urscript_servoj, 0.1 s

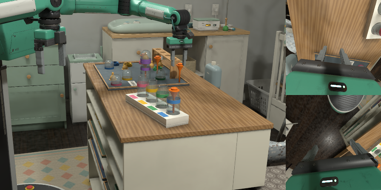R joints 91 65 -81 132 -83 97 -112, 421 -271 1097, 0 0 -100, 0 100 0, 110. L joints 85 53 -90 82 -93 85 -25, 663 393 989, 0 1 -100, -81 -58 -1, 44. Torso joints 695. Base. Camera 1116 -1316 1385, -33 90 -30, 94 35 1
servoj([1.5803, 1.1293, -1.4129, 2.3026, -1.4565, 1.6900, -1.9609]) # right
rq_move(0) # right
servoj([1.4835, 0.9186, -1.5788, 1.4336, -1.6217, 1.4861, -0.4283]) # left
rq_move(152) # left
set_torso([0.695])
set_base([0.000, 0.000, 0.0000])

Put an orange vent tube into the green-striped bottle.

servoj([1.5799, 1.1288, -1.4134, 2.3024, -1.4576, 1.6899, -1.9607]) # right
servoj([1.4712, 1.0024, -1.5719, 1.4161, -1.6191, 1.4778, -0.5034]) # left
set_base([0.000, 0.000, -0.0002])
